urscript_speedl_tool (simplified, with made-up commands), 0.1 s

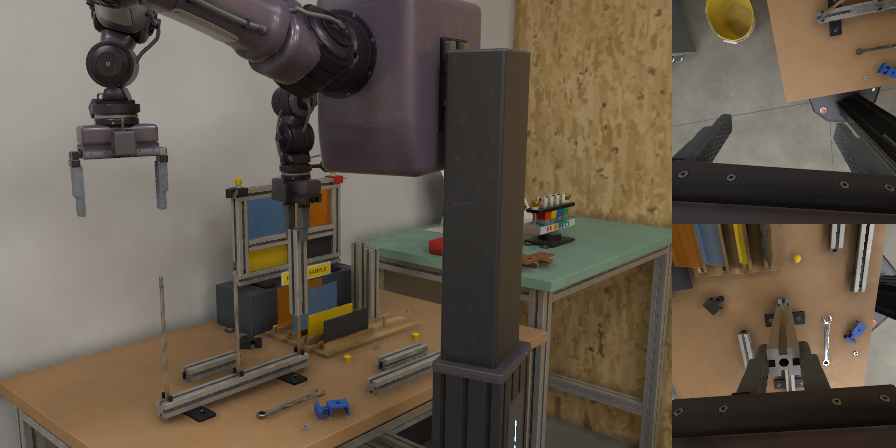R -86 314 1536, 1 100 -1, 71 -1 -70, 30. L -327 175 1089, 1 100 0, 87 0 50, 110. Base. Camera 1344, 0 19 98, 100 1 0

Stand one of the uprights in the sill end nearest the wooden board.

right: speedl(in_tool([0.004, 0.004, 0.195, 0.00, 0.00, 0.00]), a=5)
right: rq_move(252)
left: speedl(in_tool([0.000, 0.000, 0.000, 0.00, 0.00, 0.00]), a=5)
left: rq_move(0)
set_base([0.000, 0.000, 0.00])
